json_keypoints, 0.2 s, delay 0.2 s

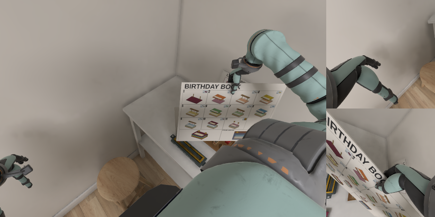R 205 -543 1137, -31 24 -92, 72 -56 -39, 0, tips 13 39 103, 17 50 104, 3 50 105. L 454 186 1041, 0 0 -100, -100 0 0, 81, tips 13 10 103, 18 -89 104, 3 -90 105. Base. Head -40 49. Camera 56 -53 1532, 50 -42 -76, -64 -77 1
{"right": {"points": [242.9, -572.0, 1247.3, 198.1, -537.6, 1141.0, 212.6, -548.9, 1133.1], "thumb": [12.5, 39.5, 102.9], "index": [16.9, 50.0, 104.4], "middle": [3.1, 50.4, 105.1]}, "left": {"points": [454.1, 185.5, 1160.9, 403.6, 185.7, 1041.0, 504.2, 185.7, 1040.8], "thumb": [12.7, 10.3, 103.3], "index": [17.8, -89.0, 104.3], "middle": [3.4, -89.5, 105.3]}, "base": [0.0, 0.0, 0.000], "head": [-0.698, 0.850]}

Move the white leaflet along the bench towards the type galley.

{"right": {"points": [322.9, -560.6, 1249.4, 274.8, -532.7, 1142.6, 290.8, -542.0, 1134.8], "thumb": [14.0, 55.4, 95.0], "index": [16.7, 38.4, 99.8], "middle": [3.4, 45.3, 103.1]}, "left": {"points": [454.1, 186.0, 1160.7, 403.6, 186.0, 1040.8, 504.2, 185.9, 1040.6]}, "base": [0.2, -0.1, 0.000], "head": [-0.697, 0.851]}
